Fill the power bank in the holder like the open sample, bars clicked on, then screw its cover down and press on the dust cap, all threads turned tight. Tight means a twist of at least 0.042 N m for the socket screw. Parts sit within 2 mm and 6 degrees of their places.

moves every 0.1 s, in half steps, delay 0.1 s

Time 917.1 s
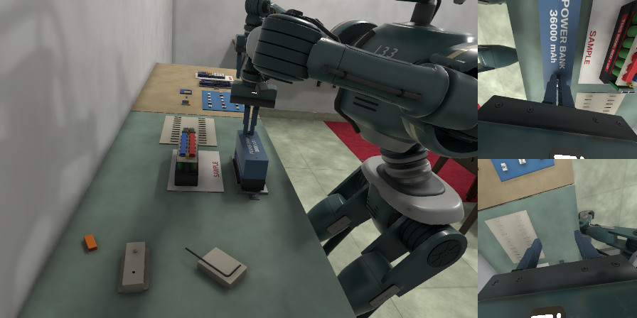C526 R509555518500600500599500512065e564521566 L509575449500600499401500510005e514510376

L498500500500520500500
L498500500500514500500
L500500500500510500500
L500500500500508500500
L500500500502508500500
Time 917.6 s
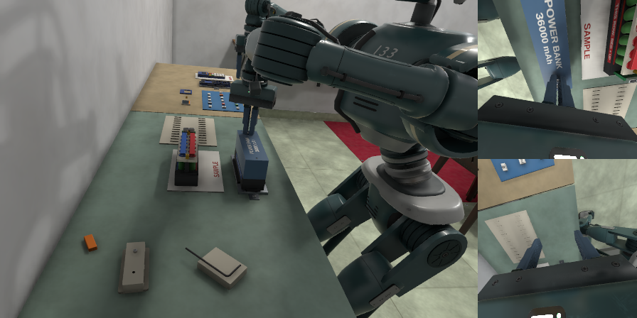C526 R509555518500600500599500512065e564521566 L509575448500600499404500527005e514511376

L500500500502510500500
L500500500500518500500
L500500500500524500500
L500500502500526500500
L500500500500526500500
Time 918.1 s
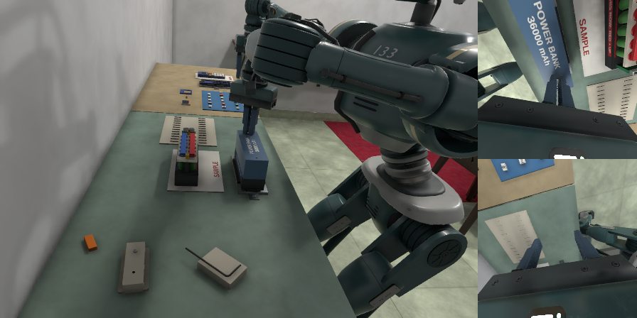C526 R509555518500600500599500512065e564521566 L509575448500600499409500541005e514511375

L498500500500516500500
hold
hold
L498500500500500502500
hold
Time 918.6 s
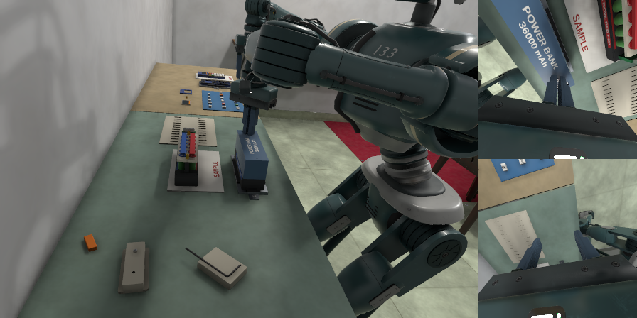C526 R509555518500600500599500512065e564521566 L509575448500600499414501551005e514512375

hold
hold
L498500500500512500500
L498500502500524500500
L498500502500528500500
L500500500500492500500
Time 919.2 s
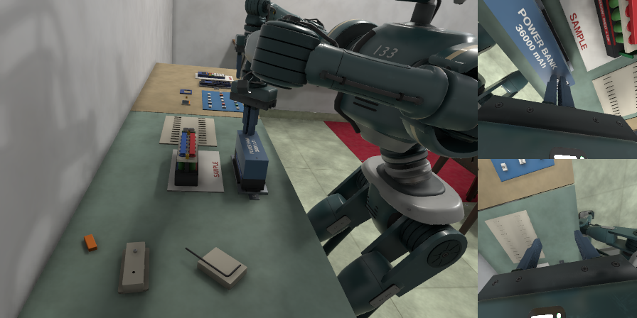C526 R509555518500600500599500512065e564521566 L509575448500600499419501559005e514512375

hold
hold
hold
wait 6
L500500500500502500500
L500500500500504500500
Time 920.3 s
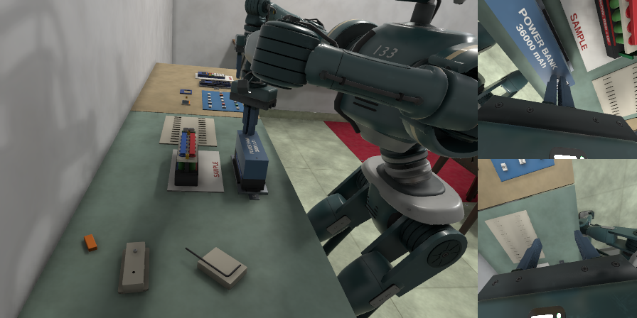C526 R509555518500600500599500512065e564521566 L509575448500600499417501556005e514512375

L500500500500506500500
L500500500500500500500
hold
hold
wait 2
L500500500500500500510
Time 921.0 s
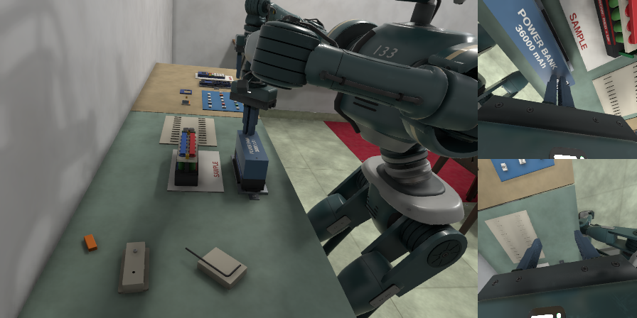C526 R509555518500600500599500512065e564521566 L509575448500600499418501557005e514512375

L500500500500500500509
hold
hold
hold
L500490500
L500478500
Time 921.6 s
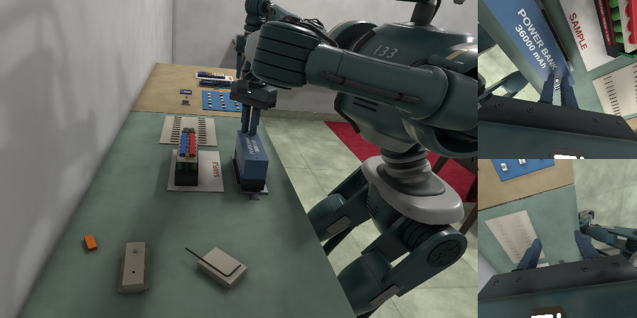C526 R509555518500600500599500512065e564521566 L509575448500600499418501557014e514512375

L497468493500492500500
L491462484500484500500
L483472466500468500500
L475494447500452500500
L466512431500434500500
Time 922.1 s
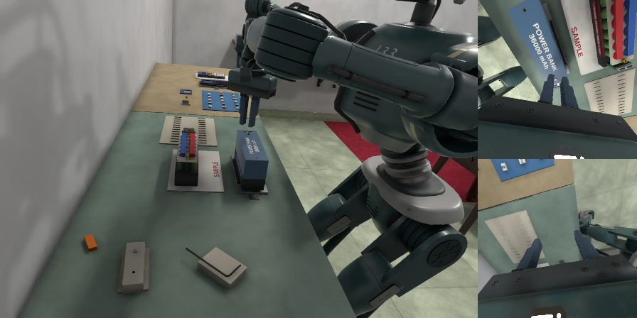C526 R509555518500600500599500512065e564521566 L507568443500600499409500541014e515508371

L461518420500422500500
L458520413500416500500
L456520410498414500500
L455520408498412500500
L455520408500412500500
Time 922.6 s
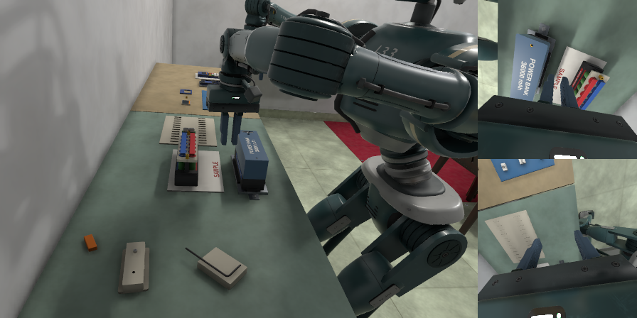C526 R509555518500600500599500512065e564521566 L496572420500600499405500468014e518509352

L456520410500414500500e525500442
L456518410498414500500
L454518410498414500500
L456520410500414502500
L456520410500414502500
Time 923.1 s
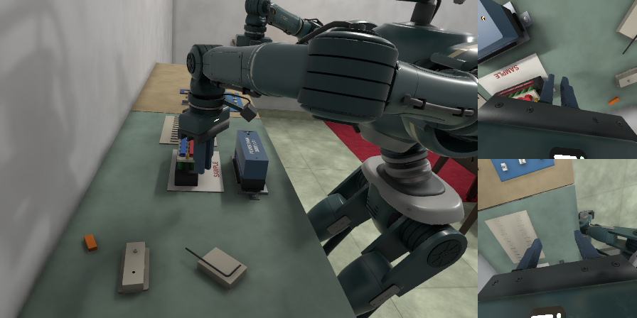C526 R509555518500600500599500512065e564521566 L484578396500600500459500409014e525510337

L456518410498414500500
L454518410498414500500
L456520410498414500500
L458520413500414500500e512506484
L458518413500416500500
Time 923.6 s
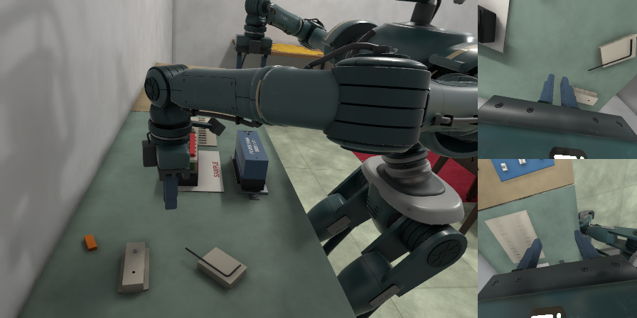C526 R509555518500600500599500512065e564521566 L472583371501600500539499408014e530514328

L460516421498424502500
L468514433498438500500
L477510454500456500500
L486506470500472502500
L493502486500486502500
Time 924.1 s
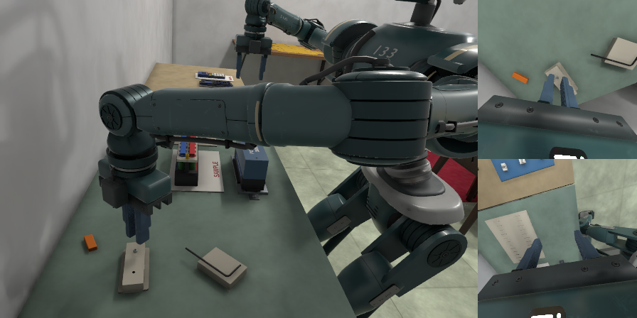C526 R509555518500600500599500512065e564521566 L464587353501600500584499445014e531516326

L497500495
hold
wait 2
L502512502
L502524502
L500528500500502500500
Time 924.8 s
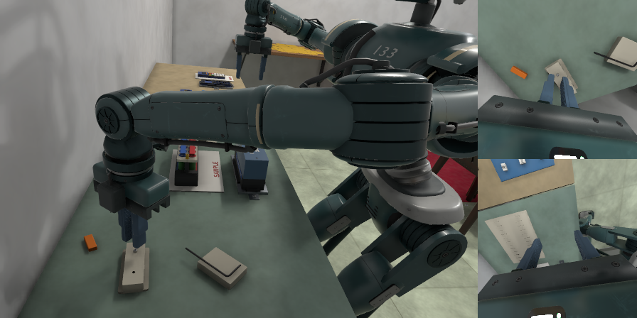C526 R509555518500600500599500512065e564521566 L463588352500600500586500448014e531517326

L500524500
L502516500
L500506500
hold
L498500500500500500486
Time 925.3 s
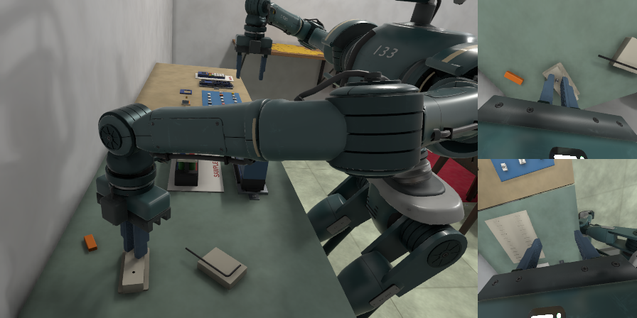C526 R509555518500600500599500512065e564521566 L464593352500600500585500448014e531519327

hold
hold
hold
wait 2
L500488500
L502474502
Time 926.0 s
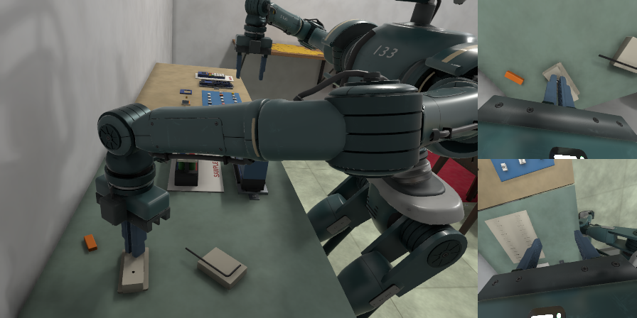C526 R509555518500600500599500512065e564521566 L463593352500600500585500448005e531519327

L507464508
L516462518
L534466540498502500500
L551472565498504498500
L564472580500504498500
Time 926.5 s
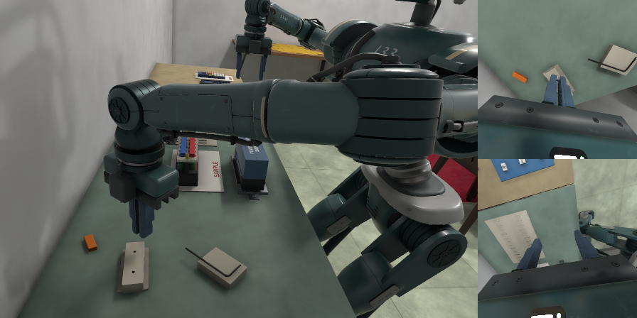C526 R509555518500600500599500512065e564521566 L467584357500600499585500447005e533515325

L573468588502504500500e506470499
L578466593500504500500e503468505
L577466595500504498500e495468515
L577468595500506498500
L577466595
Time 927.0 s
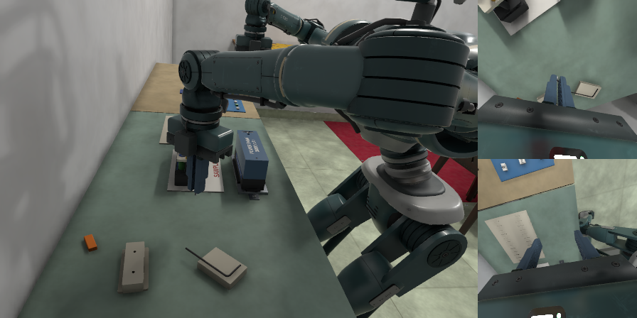C526 R509555518500600500599500512065e564521566 L486576381500600499583500444005e534507326

L576466593500504498500
L576468593500506498500
L571470587
L563474577500504500500
L547490557
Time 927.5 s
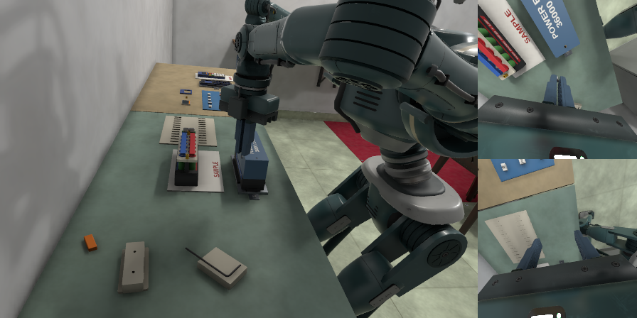C526 R509555518500600500599500512065e564521566 L507567406500600498580499440005e528499337

L531506538
L515518518
L505524505
L500518500
hold
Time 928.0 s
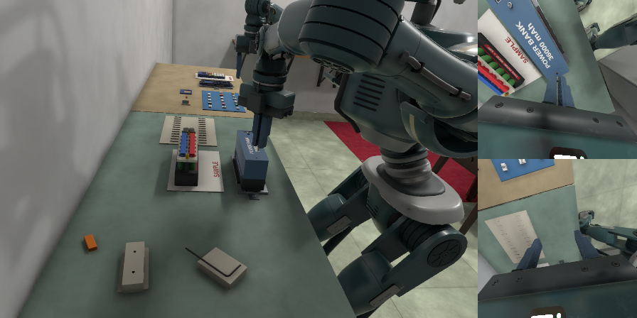C526 R509555518500600500599500512065e564521566 L514568415500600498579499439005e525498344

hold
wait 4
L500502500
L500506500
L500508500500502500500
L498510500
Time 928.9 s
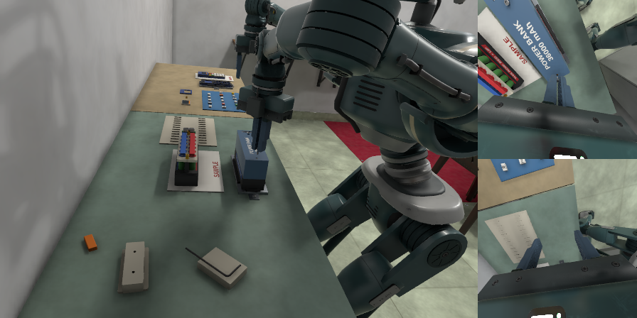C526 R509555518500600500599500512065e564521566 L514570415500600498579499439005e524499344

L498510500
L500510500502500502500
L500510500
L500512500
L500512500e499498506
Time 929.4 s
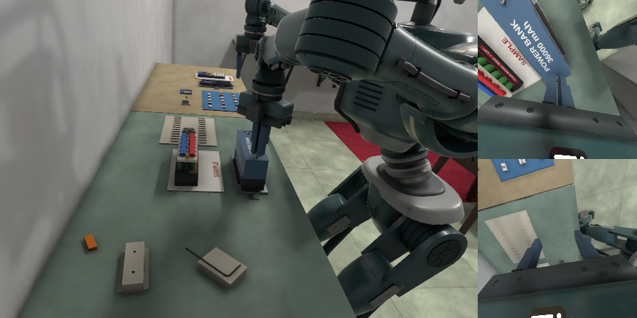C526 R509555518500600500599500512065e564521566 L514573415498600499579501439005e524500344

L500510500
L500506500
hold
hold
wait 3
L500502500500550500500
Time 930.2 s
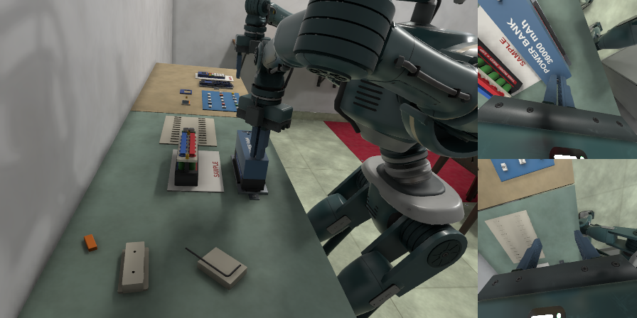C526 R509555518500600500599500512065e564521566 L514575415499600499579500439005e524500344

L500502500500600500500
L500502500502616500500
L500502500502620500500
L500502500500618500500
L500502500500618500500e498510498
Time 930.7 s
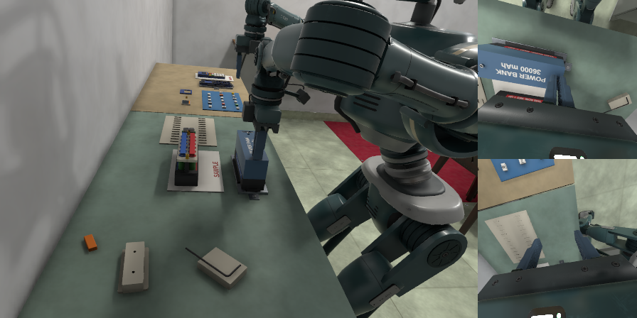C526 R509555518500600500599500512065e564521566 L514575415499600500500500400005e523504342

L500500500500620500500
L500500500500620500500
L500500502500618498500
L500500502500618498500
L500500502502618500500e498512498
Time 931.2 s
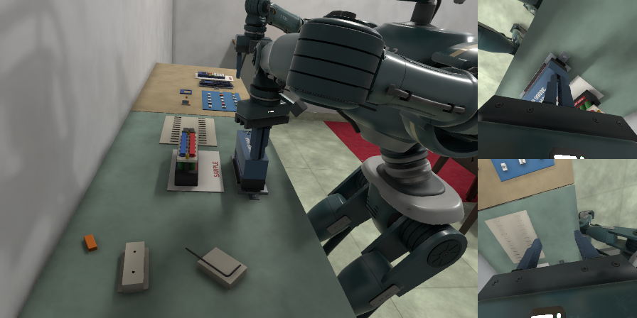C526 R509555518500600500599500512065e564521566 L514575415501600499410500456005e523508342

L500500502502620500500
L500500502500620500500
L500500502500618500500
L500500502502618500500e499504504
L500500500500618498500
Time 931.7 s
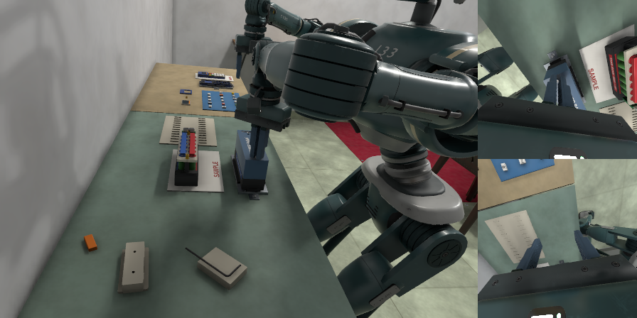C526 R509555518500600500599500512065e564521566 L514575415501600498421501561005e522512342

L500500500500618498500
L500500500500620500500
L500500500502620500500
L500500500500618500500e500502502
L500500500500618500500
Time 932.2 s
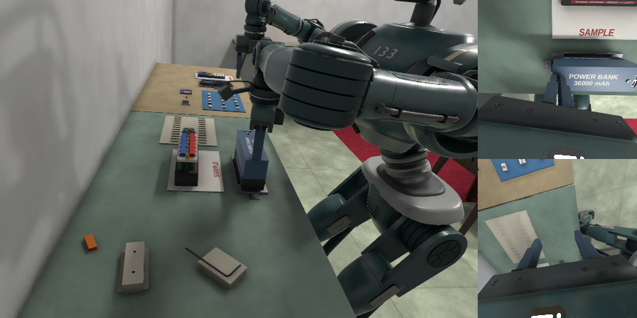C526 R509555518500600500599500512065e564521566 L514575415500600498520502598005e521514342

L500500500500618500500
L500500500500618500500
L500500500500610500510
L500500500500570500508
hold
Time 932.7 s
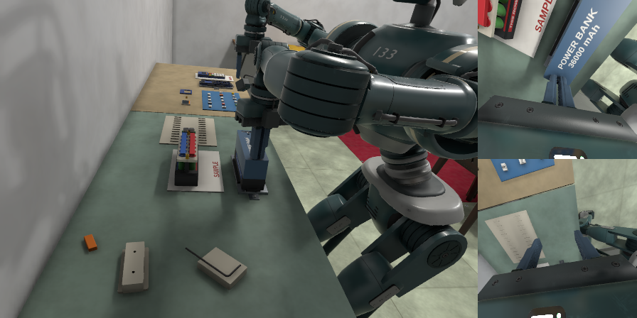C526 R509555518500600500599500512065e564522566 L514575415499600498595502532011e521516342

L500500500500504500500
L500500500500492500500e500492500
L500502500502450500500e501494496
L500502500502404500500
L500502498502384498500
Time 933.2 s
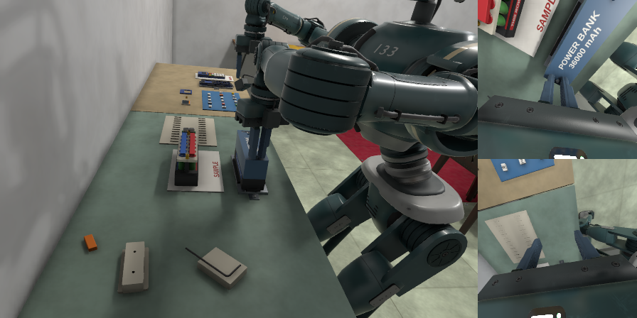C526 R509555518500600500599500512065e564520566 L514575415499600499586502551013e521515342

L500500500500382500500e502488502
L500500500500380500500
L500500502500382500500
L500500500500380500500
L500500500500382500500
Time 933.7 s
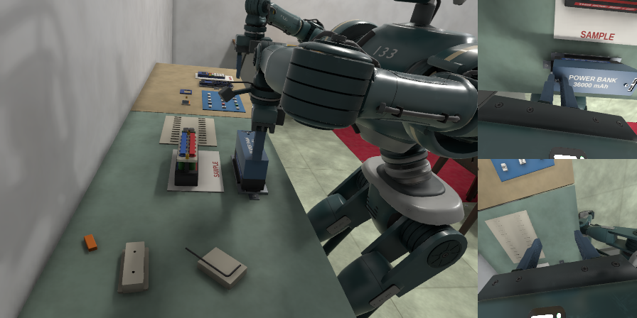C526 R509555518500600500599500512065e564521566 L514575415499600498492502600013e522514342

L500500500500380500500e502486502
L500500500500380500500
L500500500500382500500
L500500500500380500500
L500500500500380500500
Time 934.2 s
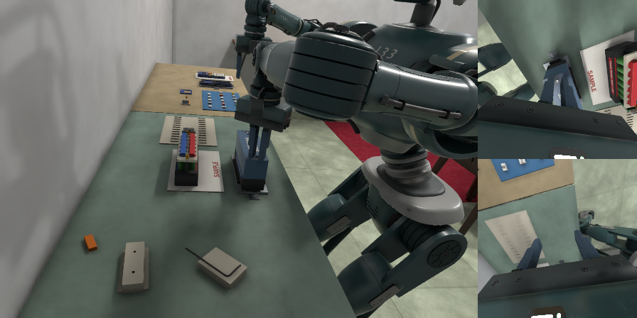C526 R509555518500600500599500512065e564521566 L514575415500600498407501536013e522511342

L500500500500380500500
L500500500500380500500e502484502
L500500500500380500500
L500500500500380500500
L500500500500380500500
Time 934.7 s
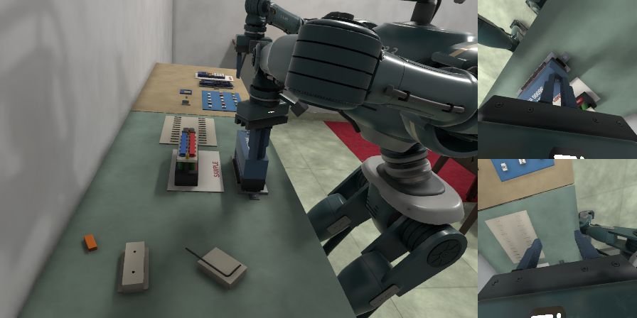C526 R509555518500600500599500512065e564521566 L514575415500600499427500432013e522509342

L500500500498380500500e501486504
L500500500498382500500
L500500500500380500500
L500500500500380500500e503482503
L500500500500380500500
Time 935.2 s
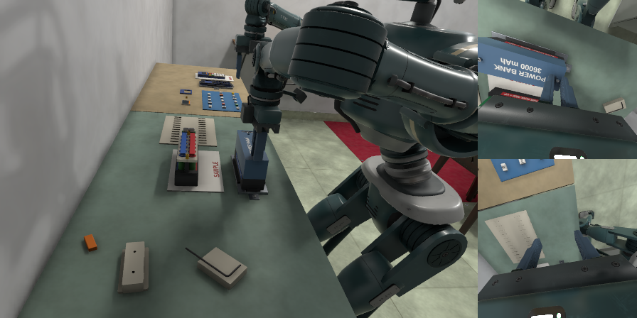C526 R509555518500600500599500512065e564521566 L514575415500600500530500405013e523506343

L500500500500380500500
L500500500498382500500
L500500500498390500500
L500500500500430500500
hold
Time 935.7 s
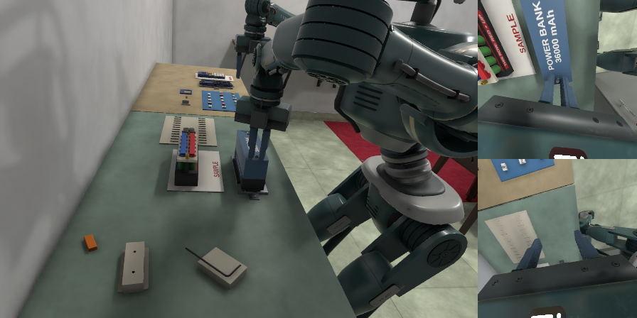C526 R509555518500600500599500512065e564521566 L513575415499600499598500479013e523501344

L500500500500496500500
hold
hold
L500500500500500500487
hold
hold
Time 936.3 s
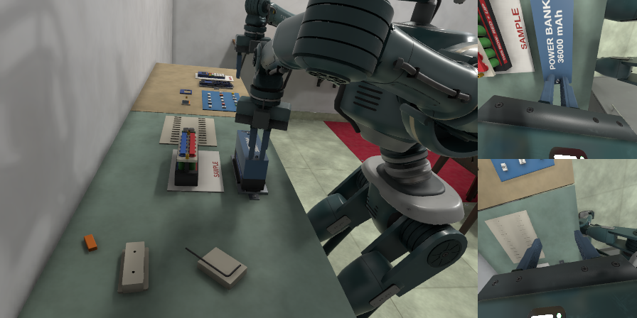C526 R509555518500600500599500512065e564521566 L514575415499600499599501483013e523501344

hold
L500500500500508500500
L500500500500550500500
L500500500500594500500e499508496
L500500500500614500500
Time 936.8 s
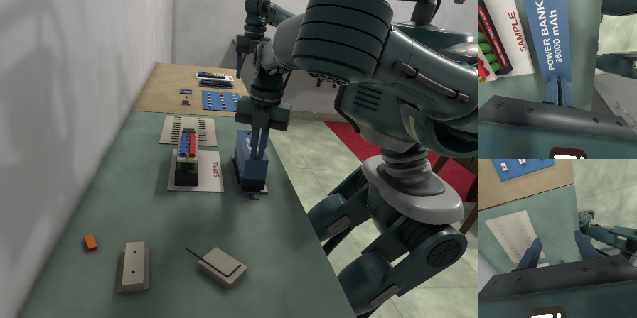C526 R509555518500600500599500512065e564521566 L514575415499600499595500468005e523502344

L500500500500618500500
L500500500500620500500
L498500500502620500500
L498500500502620500500e501508496
L498500500500620500500
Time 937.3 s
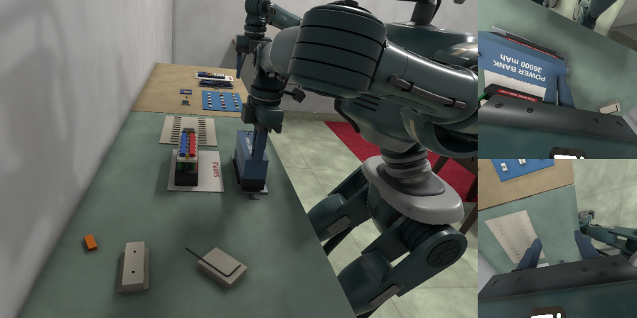C526 R509555518500600500599500512065e564521566 L514575415500600499515499401005e523506343

L500500500500618500500
L500498500500618500500
L500498502500620500500
L500498502500620500500
L500498502502618500500e498508498
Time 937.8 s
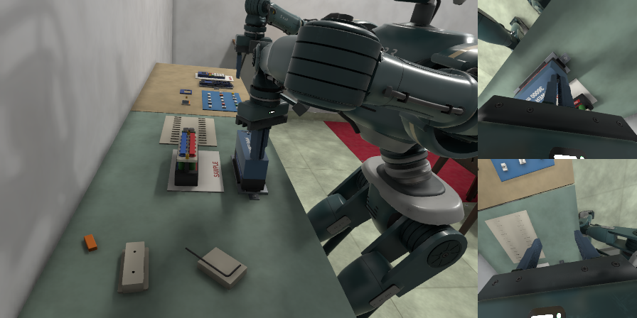C526 R509555518500600500599500512065e564521566 L514575415500600498417499444005e522509342

L500498500502620500500
L500498500500620500500
L500498500500620500500
L500498500500620498500e500504500
L500498500500620498500
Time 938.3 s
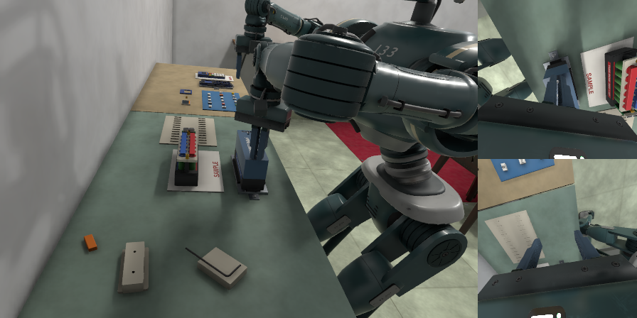C526 R509555518500600500599500512065e564520566 L514575415499600498413500550005e522512342

L500498500500620500500
L500498500500618500500
L500498500500620500500
L500498500500620500500e500502498
L500498500500618500500
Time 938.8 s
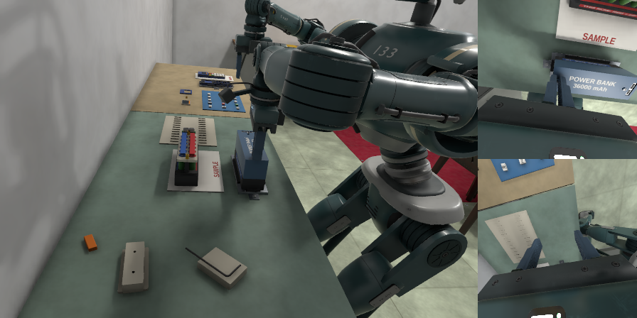C526 R509555518500600500599500512065e564521566 L514576415499600498507502600005e521515342

L500498500500618500500
L500498500500620500500
L500498498500612500510
L500498498500570500508
L500498500500526500500
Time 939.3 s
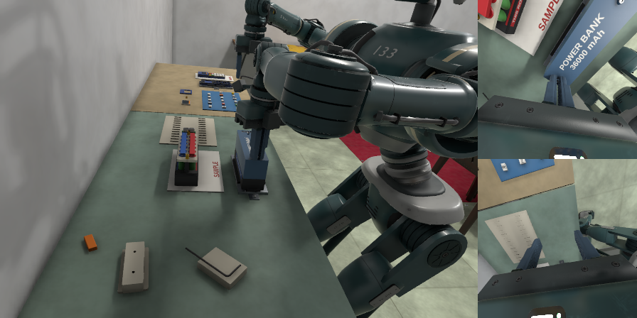C526 R509555518500600500599500512065e564521566 L514575415499600499592502539008e521517341

hold
L500500500500490500500
L500500500500448500500e500492498
L500500500500406500500
L502502500500386500500
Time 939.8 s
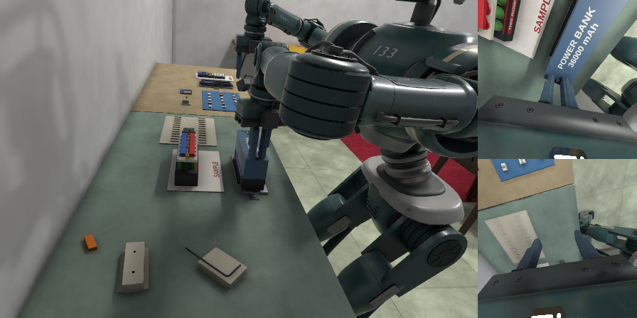C526 R509555518500600500599500512065e564521566 L513575415499600499590502543013e522516341

L502502500500382500500e500492502
L500500500500380500500
L500500500500378500500
L500500500500380500500e502488502
L500500500500380500500
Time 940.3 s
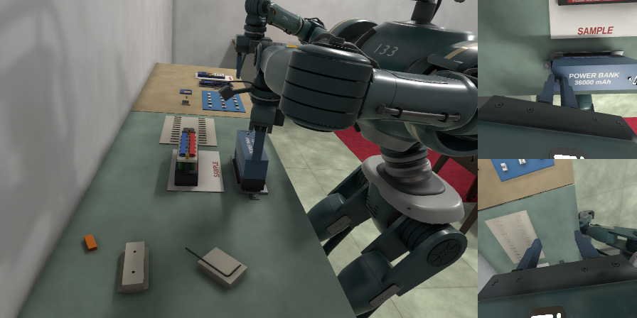C526 R509555518500600500599500512065e564520566 L514575415499600498502502600013e521514342

L500498500500380500500
L500498500500382500500
L500500500500382500500
L500500502500380500500e502486502
L500500500500380500500
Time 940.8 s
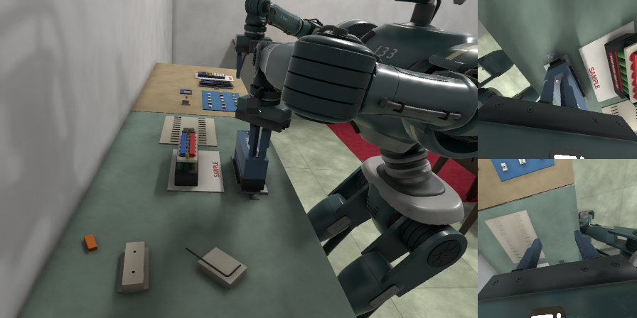C526 R509555518500600500599500512065e564521566 L514575415500600498411501546013e522512342

L500500500500382500500
L500500500500380500500
L500500500500380500500
L500500500498380500500e502484502
L500500500498382500500
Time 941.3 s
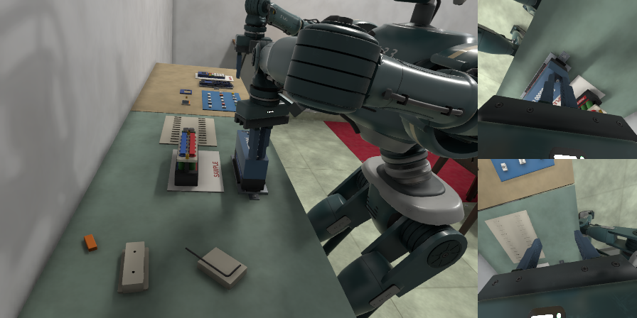C526 R509555518500600500599500512065e564521566 L514575415500600499421500439013e522509342

L500500500500382502500
L500502498500380502500
L500500500500380500500
L500500502500382500500e503480507
L500500500500382500500
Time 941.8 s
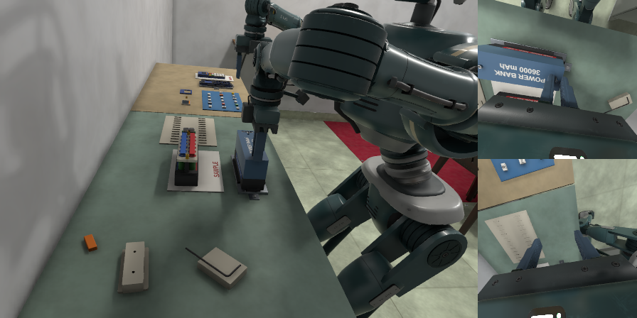C526 R509555518500600500599500512065e564521566 L514575415500600500520500402013e523506343

L500500498500380500500
L500500498500380500500
L500500500500390500500
L500500502500430500500
L500500500
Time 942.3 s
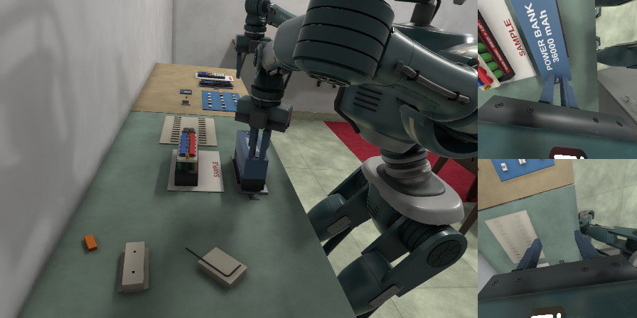C526 R509555518500600500599500512065e564521566 L514575415499600500596501473013e524501344

hold
hold
L500500500500500500487
hold
hold
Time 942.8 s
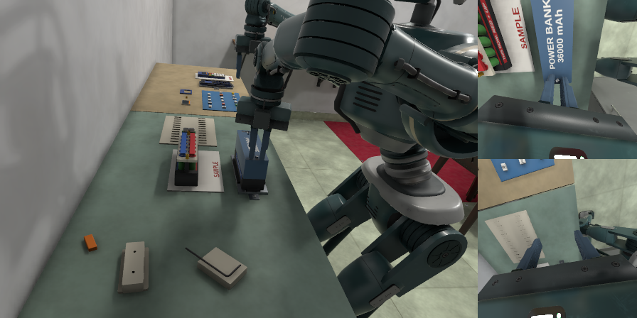C526 R509555518500600500599500512065e564521566 L514575415499600499599501484008e524501344

hold
L500500500500508500500
L500500500500550500500
L500500500500594500500
L500500500500616500500e497514495
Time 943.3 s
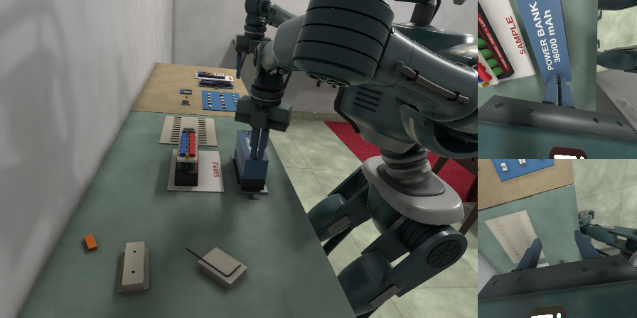C526 R509555518500600500599500512065e564521566 L514575415499600500592501460005e524502344

L500500500500620500500
L500500500500620500500
L500500500500618500500
L500500500500618500500e498510498
L500500500500620500500
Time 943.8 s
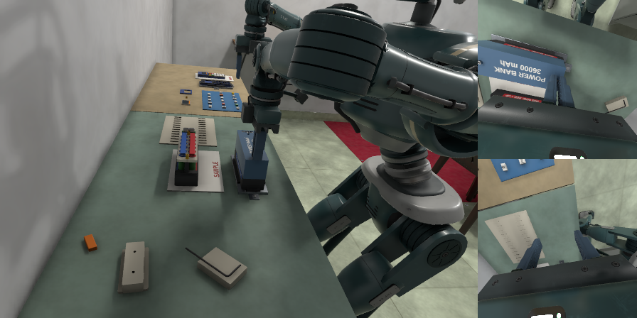C526 R509555518500600500599500512065e564521566 L514575415500600500504500400005e523506343

L500500500500620500500
L500500500500620500500
L500498500500618500500
L500498500500620500500e500502500
L500498500500620500500
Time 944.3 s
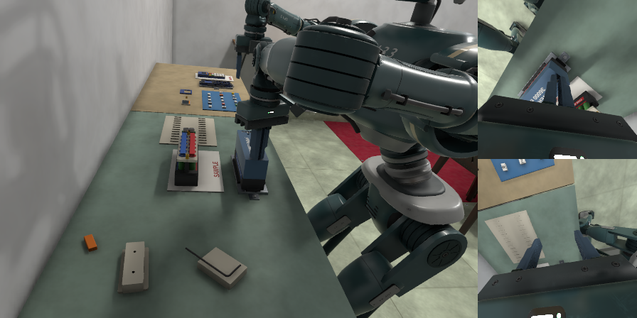C526 R509555518500600500599500512065e564521566 L514575415500600499412499453005e522510342

L500498500500618500500
L500498500500620500500
L500498500500620500500
L500498500500618500500
L500498500500618500500e500500500
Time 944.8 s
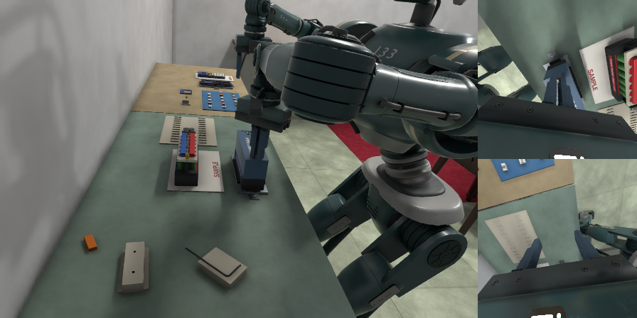C526 R509555518500600500599500512065e564521566 L514575415499600498420501559005e522512342

L500498500500618500500
L500498500500620500500
L500498500500620500500
L500498500500620500500
L500498500500620500500
